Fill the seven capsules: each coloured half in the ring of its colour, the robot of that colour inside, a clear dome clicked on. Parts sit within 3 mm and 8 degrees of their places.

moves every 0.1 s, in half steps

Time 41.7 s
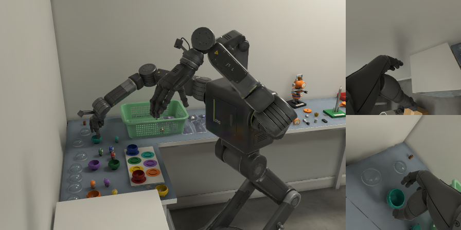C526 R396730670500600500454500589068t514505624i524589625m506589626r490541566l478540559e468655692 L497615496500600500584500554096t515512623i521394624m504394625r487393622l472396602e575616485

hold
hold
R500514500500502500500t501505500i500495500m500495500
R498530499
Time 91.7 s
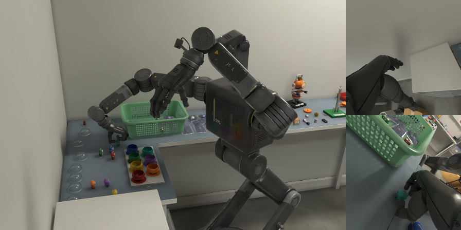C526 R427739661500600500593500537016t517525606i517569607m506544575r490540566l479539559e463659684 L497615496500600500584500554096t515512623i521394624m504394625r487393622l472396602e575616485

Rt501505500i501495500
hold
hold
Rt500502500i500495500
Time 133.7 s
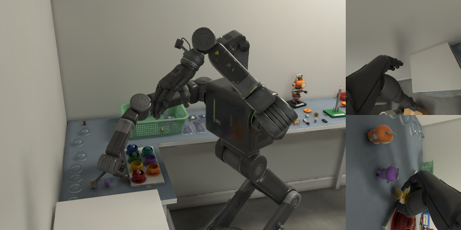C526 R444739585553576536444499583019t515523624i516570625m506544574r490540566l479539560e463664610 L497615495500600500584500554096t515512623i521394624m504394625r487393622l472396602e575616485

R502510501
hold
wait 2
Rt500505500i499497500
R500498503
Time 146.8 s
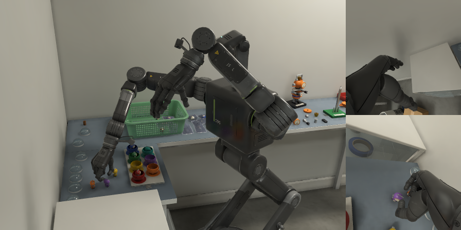C526 R426733571499600501451500413015t517525606i517568608m507543574r490540566l479539560e455650661 L497615496500600500584500554096t515512623i521394624m504394625r487393622l472396602e575616485

Ri500501500
hold
R502506501498498499500
R502518501
R503528503
R502526501
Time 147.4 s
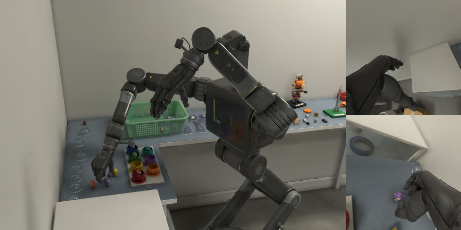C526 R426737572500600500451500413016t517525606i517569608m507543574r490540566l479539560e455651660 L497615496500600500584500554096t515512623i521394624m504394625r487393622l472396602e575616485

R502518501e497504487
Re499496494
R503500500
hold
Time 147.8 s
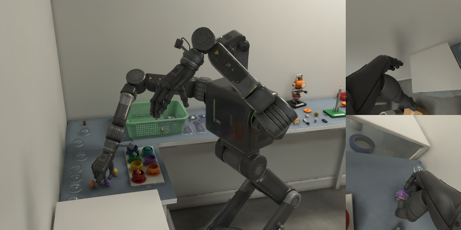C526 R426739572500600500451500413016t518525606i517569608m507543574r490540566l479539560e455652659 L497615496500600500584500554096t515512623i521394624m504394625r487393622l472396602e575616485

hold
hold
Rt500504500i500496500
Rt500505500i500495500
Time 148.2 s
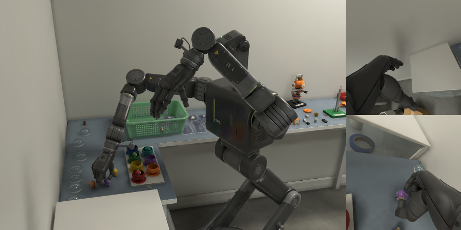C526 R426739572500600500451500413013t518527606i517567608m507543574r490540566l479539560e455652659 L497615496500600500584500554096t515512623i521394624m504394625r487393622l472396602e575616485

hold
Ri501495500
Rt500502500i501495500
Rt499497500i500497500
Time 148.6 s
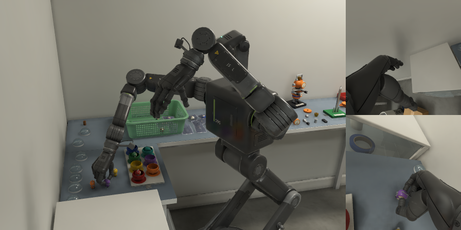C526 R426739572500600500451500413008t517529607i518562608m507543574r490540566l479539560e455652659 L497615496500600500584500554096t515512623i521394624m504394625r487393622l472396602e575616485

Rt500500499i500499499m500500499l500500499
Rt500502498i500498498m500500497r500500497l500500498
Rl501500497
Rt501504499i501497499m500500497r500500497
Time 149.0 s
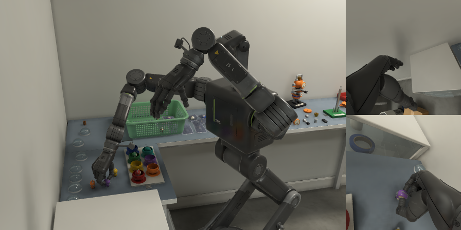C526 R426739572500600500451500413008t517530606i518562607m507543571r490540563l479539557e455652659 L497615496500600500584500554096t515512623i521394624m504394625r487393622l472396602e575616485

Rm500500497r500500497l501501497
Rm500500497r500500497
Rt500502499m500500497r500500497l500500498
Ri500496498m500500497r500501498l500501498
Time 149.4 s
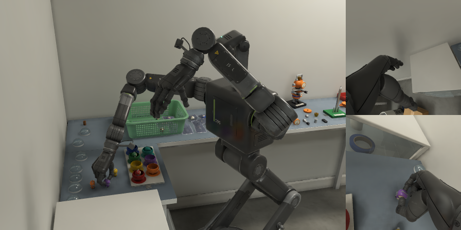C526 R426739572500600500451500413007t518531606i518562608m507544568r490540560l479540555e455652659 L497615496500600500584500554096t515512623i521394624m504394625r487393622l472396602e575616485

R502490501
R502480501
R506464505m500501499r499501499l500501499
R514452509
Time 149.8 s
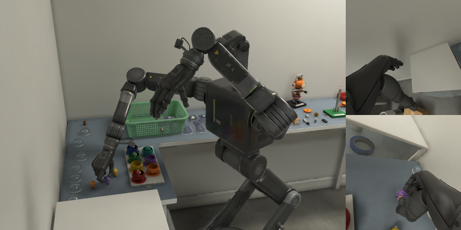C526 R426735572500600500452500413007t518531606i518562608m507544566r490541559l479541553e455650660 L497615496500600500584500554096t515512623i521394624m504394625r487393622l472396602e575616485

R526442522500498500500
R540440536
R556450554500496500500
R569462567498494499500
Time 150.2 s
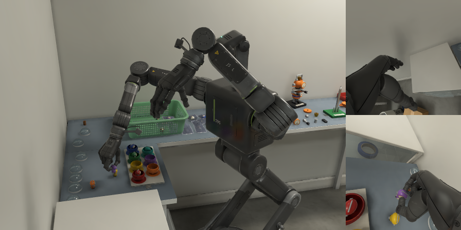C526 R435725580499600499453499412008t518531606i518562608m507544565r490542558l478541553e458646671 L497615496500600500584500554096t515512623i521394624m504394625r487393622l472396602e575616485

R578480575500494497500
R582490576501494498500
R582498576501494498500
R582498576500494500500
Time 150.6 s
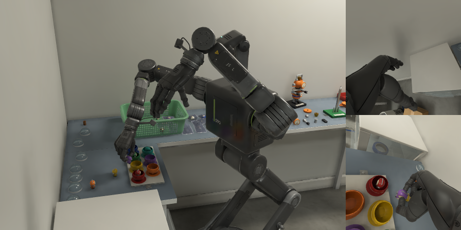C526 R450723595500600499457499410008t518531606i518562608m507544565r490542558l478541553e467648689 L497615496500600500584500554096t515512623i521394624m504394625r487393622l472396602e575616485

R582500576501494498500
R582502576501494498500
R575504570501494498500
R567506561
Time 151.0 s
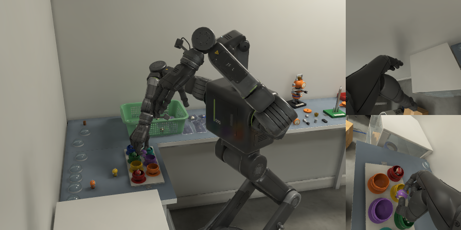C526 R465723610500600499460499408008t518531606i518562608m507544565r490542558l478541553e481655707 L497615496500600500584500554096t515512623i521394624m504394625r487393622l472396602e574616485

R548510542500496500500
R533514530
R516512516
hold
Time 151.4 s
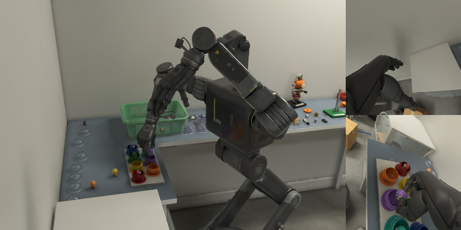C526 R471726616500600499461499408008t518531606i518562608m507544565r490542558l478541553e490659714 L497615496500600500584500554096t515512623i521394624m504394625r487393622l472396602e574616485

R501500498
R501498498501500498500
hold
hold
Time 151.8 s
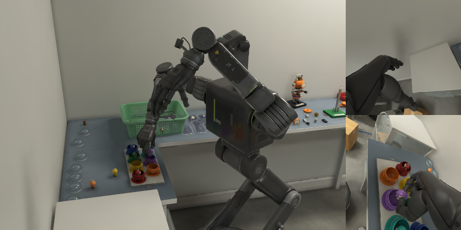C526 R471726616501600500461500408008t518531606i518562608m507544565r490542558l478541553e490659714 L497615496500600500584500554096t515512623i521394624m504394625r487393622l472396602e575616485

R499514502503500497500
R499528504502500494500
R500538503502500491500
R500534500502500491500
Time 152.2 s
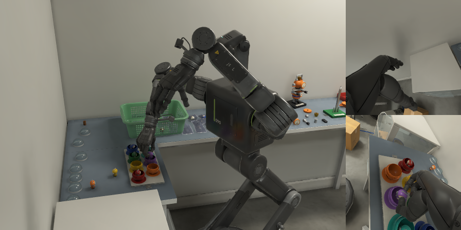C526 R471732616505600501462503408008t518531606i518562608m507544565r490542558l478541553e488659713 L497615496500600500584500554096t515512623i521394624m504394625r487393622l472396602e574616485

R501524498
R500514500
R500506500
hold
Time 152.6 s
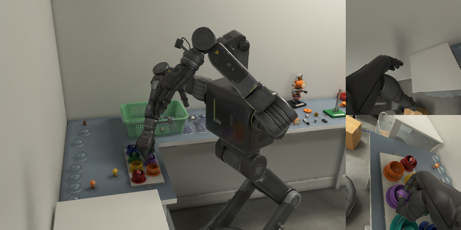C526 R471735616507600501462504408008t518531606i518562608m507544565r490542558l478541553e486658711 L497615496500600500584500554096t515512623i521394624m504394625r487393622l472396602e574616485

hold
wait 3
R501500498
hold
hold
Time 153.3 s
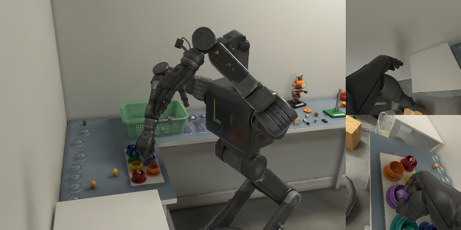C526 R471735616507600501462504408008t518531606i518562608m507544565r490542558l478541553e486658711 L497615496500600500584500554096t515512623i521394624m504394625r487393622l472396602e575616485

hold
Rt499501500i500498499
Rt500499500i500499500
Ri500501500
Rt500498500i500502500
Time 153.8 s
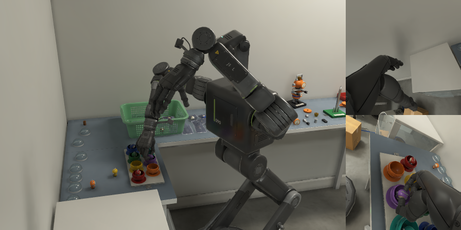C526 R471735616507600501462504408009t518530606i518563608m507544565r490542558l478541553e486658711 L497615496500600500584500554096t515512623i521394624m504394625r487393622l472396602e574616485

R500500497t500497500i500503500
hold
Rt500498500i499503500
hold
R500494500t500499500i499503501
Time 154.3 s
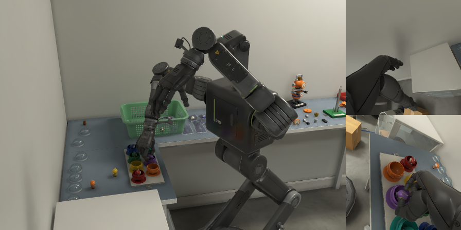C526 R471735616506600501462504408012t518527606i518565607m507544565r490542558l478541553e485658711 L497615496500600500584500554096t515512623i521394624m504394625r487393622l472396602e575616485

R500484500
R497474497
R490468490500502500500t499500500m500499503r500500502l500499502
R474470475500510500500i500499500m500499505r500499505l500498503
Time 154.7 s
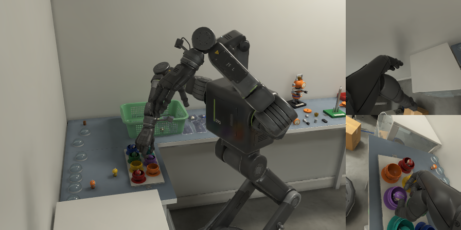C526 R470731616507600501462504408014t518527606i517567608m507544565r490542558l478541553e486658711 L497615496500600500584500554096t515512623i521394624m504394625r487393622l472396602e574616485

R452476460502520501500m500500506l500499502
R435482446500530503500m500500505r500499505l500500502
R426490439500534503500m500500504r500500502l501500502
R420494436500536503500r500500502
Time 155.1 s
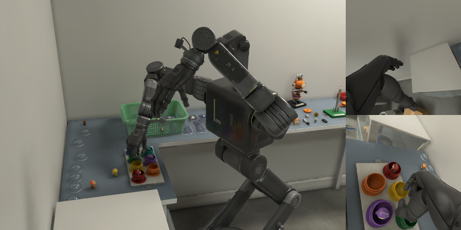C526 R458727606506600500446504416013t517527606i517566608m507544573r490540565l478540556e475654701 L497615496500600500584500554096t515512623i521394624m504394625r487393622l472396602e575616485

R420496436502538504500l500500502
R420496436502538504500r500500501l500500502
R421498435502538504500
R419498435500538503500
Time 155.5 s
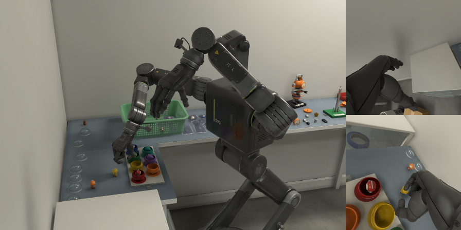C526 R442727593504600501426504433013t517527606i517566608m507543574r490540566l478540559e464652685 L497615496500600500584500554096t515512623i521394624m504394625r487393622l472396602e574616485

R421498435500538503500
R420498436501538506500l501499501
R422500438501538506500
R423502439502538504500
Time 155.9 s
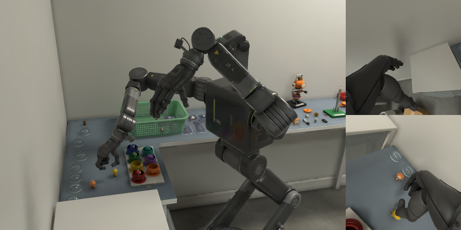C526 R428727582503600500413502451013t517527606i517566608m507543574r490540566l479539559e456653667 L497615496500600500584500554096t515512623i521394624m504394625r487393622l472396602e575616485

R423510439500538503500e480508395
R434520445502534504500
R453530463502526504500
R474528481500518503500
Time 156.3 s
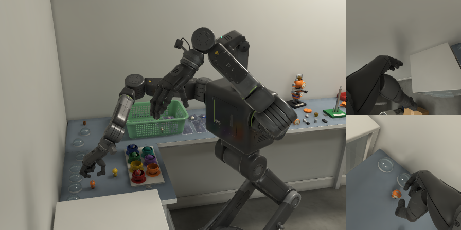C526 R413731569501600501403501476013t517527606i517566608m507543574r490540566l479539560e454656648 L497615495500600500584500554096t515512623i521394624m504394625r487393622l472396602e575616485

hold
hold
hold
R502498501
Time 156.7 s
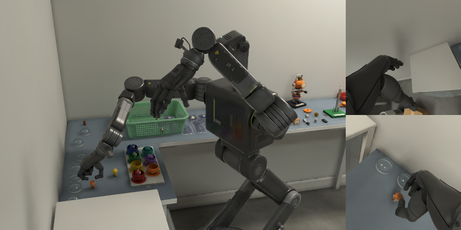C526 R411733569501600500402501479013t517527606i517566608m507543574r490540566l479539560e454657646 L497615496500600500584500554096t515512623i521394624m504394625r487393622l472396602e575616485

R502500501t500499501i500502500
R502512501
R503524503499500502500t500499500
R503528503
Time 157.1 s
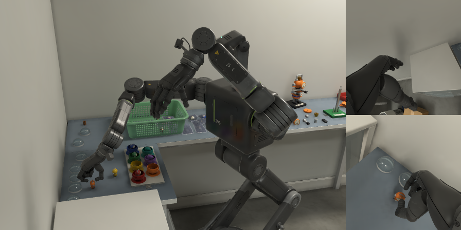C526 R411736569500600500402500479015t517526607i517568608m507543574r490540566l479539560e454658646 L497615495500600500584500554096t515512623i521394624m504394625r487393622l472396602e575616485

R503524503
R502512501
hold
hold
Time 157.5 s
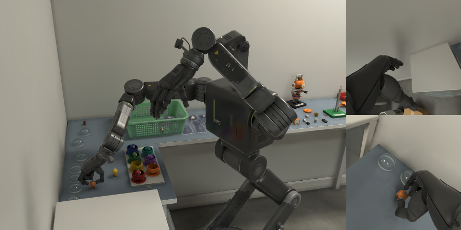C526 R411739569500600500402500479015t517526606i517568608m507543574r490540566l479539560e454660646 L497615495500600500584500554096t515512623i521394624m504394625r487393622l472396602e575616485

hold
hold
hold
R503496503
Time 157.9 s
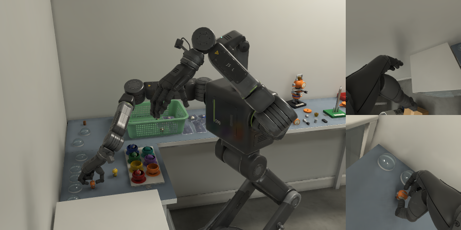C526 R412739569500600500402500479015t517526606i517568608m507543574r490540566l479539560e454660646 L497615496500600500584500554096t515512623i521394624m504394625r487393622l472396602e575616485

hold
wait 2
Rt500502500i500497499
Rt500505500i500495500
hold
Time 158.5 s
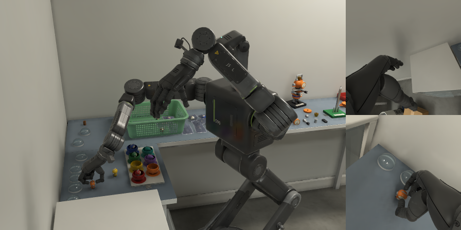C526 R412739569500600500402500479013t517527606i517567608m507543574r490540566l479539560e454660646 L497615496500600500584500554096t515512623i521394624m504394625r487393622l472396602e575616485

Ri501495500
Ri501495500
Rt500498500i500499499
Rt500501499i500498498m500500498r500500498l500501498
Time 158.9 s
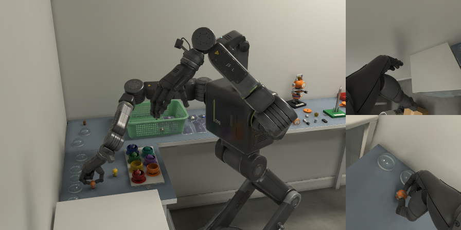C526 R412739569500600500402500479008t517529607i518562608m507543574r490540566l479539560e454660646 L497615496500600500584500554096t515512623i521394624m504394625r487393622l472396602e575616485

Rm500500497r500500497l500500497
Rt501504498i501497499m500500497
Rm500500497r500500497l500500498
Ri500496499m500500497r500500497l501501498
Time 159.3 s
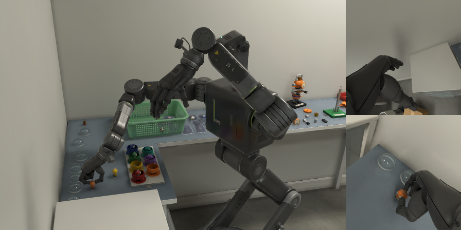C526 R412739569500600500402500479008t518530606i518563607m507544571r490540563l479539557e454660646 L497615495500600500584500554096t515512623i521394624m504394625r487393622l472396602e575616485

Rm500500497l501501498
Rt499502499m500500497r500501497l500501498
hold
R502494501m500501498l500501498
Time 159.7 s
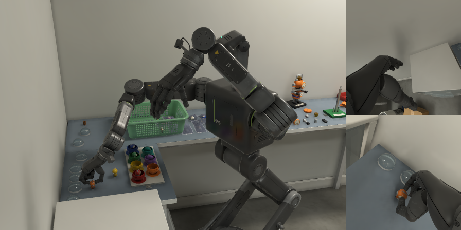C526 R412739569500600500402500479007t518531606i518563608m507544567r490541559l479540554e454660646 L497615496500600500584500554096t515512623i521394624m504394625r487393622l472396602e575616485

R502484501
R504470501i501495498r500501499
R509454505
R521442509502502501500
